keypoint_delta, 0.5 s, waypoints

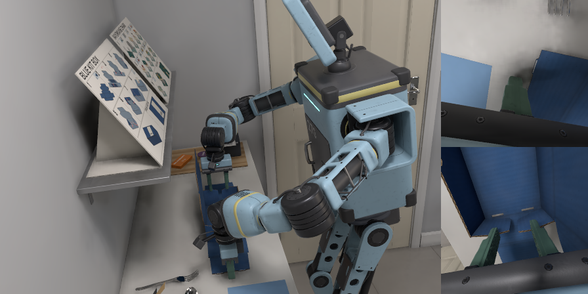R -97 807 1349, -2 100 0, -99 -2 -11, 50. L -65 876 951, 1 99 -11, -8 11 99, 0. Base. Camera 1759, -5 43 90, 99 11 0

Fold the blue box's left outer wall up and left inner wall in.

R500513501508499500499501499 L495500512502500501501500501 B500500500
